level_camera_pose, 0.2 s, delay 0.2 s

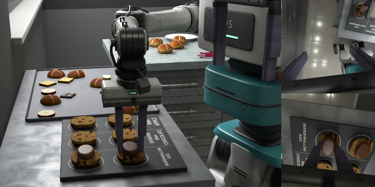R -26 419 906, -2 99 14, -99 0 -16, 38. L 194 193 779, 0 100 0, -48 0 88, 128. Base. Camera 465, 0 30 95, 100 0 0
R494605477498599514401500484038 L549548445500600500452500588128 B500500500

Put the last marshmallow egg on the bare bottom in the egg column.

R494605477498599514401500484055
